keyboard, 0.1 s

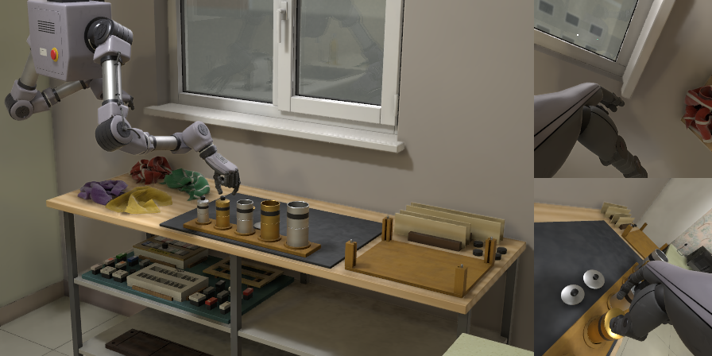R -133 818 2592, -1 100 0, 94 1 -33, 18, tips 15 23 124, 22 69 125, 5 43 74, -11 40 66, -27 38 59. L -612 685 3268, -20 81 56, -65 31 -69, 96, tips 15 12 123, 26 -105 124, 5 -106 125, -16 -106 122, -40 -102 103. Base. Camera 970, 0 28 96, 100 -1 0

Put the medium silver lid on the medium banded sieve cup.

R> d13 f9 w14
